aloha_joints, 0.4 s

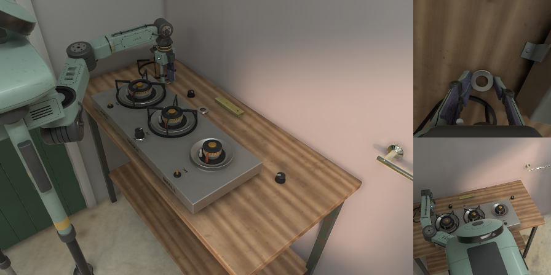R joints -62 98 88 70 -97 -95 66, 785 275 19, 0 0 -100, -97 -26 0, 46. Torso joints 609. Base. Camera 68 -924 840, 47 59 -65, 79 -62 1
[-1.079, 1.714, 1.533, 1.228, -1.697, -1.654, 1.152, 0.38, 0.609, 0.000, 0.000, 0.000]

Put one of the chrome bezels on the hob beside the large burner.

[-1.106, 1.783, 1.500, 1.260, -1.755, -1.700, 1.095, 0.29, 0.609, 0.000, 0.000, 0.000]
